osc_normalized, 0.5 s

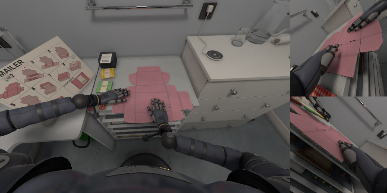R 414 -42 726, 43 9 -90, 88 18 44, 30, tips 56 103 74, 26 144 97, 4 153 101, -18 145 97, -40 123 86. L 463 200 768, 18 -19 -96, -64 72 -26, 29, tips 55 -104 75, 27 -143 97, 4 -153 102, -18 -145 98, -39 -121 88. Base. Camera 121 4 1355, 57 3 -82, 6 -100 0

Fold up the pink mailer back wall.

[0.048, 0.011, -0.041, 0.044, -0.190, -0.005, 0.44, -0.009, 0.003, 0.004, 0.003, 0.006, -0.007, 0.000, -0.007, 0.012, 0.002, -0.009, 0.004, -0.007, 0.003, -0.007, 0.541, 0.197, 0.008, -0.023, -0.048, -0.139, 0.38, 0.000, 0.000, 0.000, 0.000, 0.000, 0.000, 0.000, 0.000, 0.000, 0.000, 0.000, 0.000, 0.000, 0.000, 0.000, 0.000, 0.000, 0.000]
